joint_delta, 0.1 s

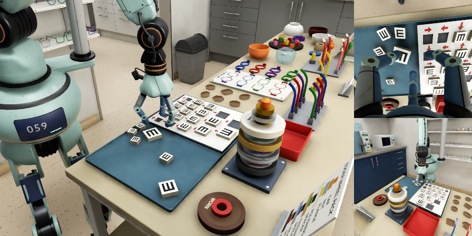R joints -42 30 119 -11 26 -21, 294 290 53, -1 0 -100, 30 96 0, 58, tips 0 -37 146, 32 19 146, -32 18 147. Torso joints 275. Base. Camera 905 -59 485, -70 48 -52, 57 82 -2

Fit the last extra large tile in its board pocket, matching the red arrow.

R528506519482472441500t500500500i500500500m500500500 B500500500
